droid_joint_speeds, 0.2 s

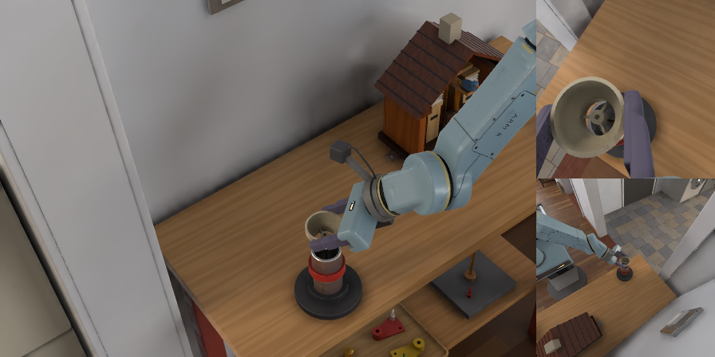R joints -23 38 35 111 59 -37 134, 505 443 168, 65 48 -59, 61 -80 2, 56. Torso joints 475. Camera -135 897 1080, 60 -34 -72, -56 -82 -9

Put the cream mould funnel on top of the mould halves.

[-0.10, 0.08, -0.08, 0.01, 0.03, -0.15, -0.04, 0.30, 0.000]
